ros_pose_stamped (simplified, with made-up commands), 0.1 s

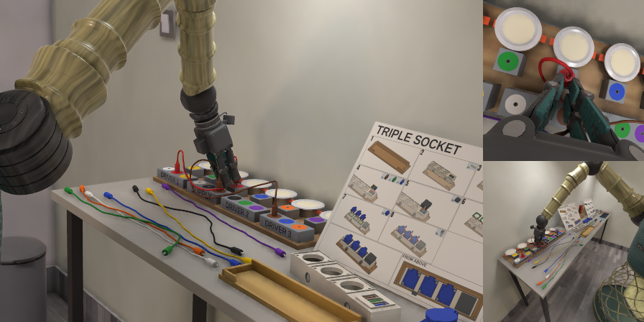R 897 -247 907, 33 -24 -91, -58 -82 1, 12. Camera -924 -935 1422, 91 33 -24, 35 -94 4
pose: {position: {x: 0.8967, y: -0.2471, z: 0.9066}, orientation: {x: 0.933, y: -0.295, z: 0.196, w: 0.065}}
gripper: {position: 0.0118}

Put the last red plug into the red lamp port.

pose: {position: {x: 0.8969, y: -0.2474, z: 0.9117}, orientation: {x: 0.933, y: -0.295, z: 0.196, w: 0.064}}
gripper: {position: 0.0000}
